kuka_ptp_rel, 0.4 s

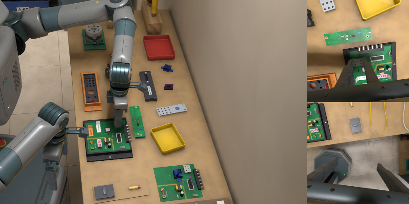R joints 136 67 -108 131 -61 98 -117, 394 -343 951, 0 0 -100, 0 -100 0, 128. L joints 106 16 -99 103 -76 82 -78, 537 -9 834, 0 0 -100, 29 -96 0, 32. Torso joints 502. Camera 670 -1150 2207, 0 68 -73, 99 11 10

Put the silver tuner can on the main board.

R: PTP_REL {A1 -0.03, A2 0.01, A3 -0.02, A4 -0.05, A5 -0.03, A6 0.00, A7 -0.06}
L: PTP_REL {A1 -0.72, A2 -1.47, A3 0.00, A4 -4.08, A5 2.84, A6 2.53, A7 -2.86}
L: GRIP(22.2)
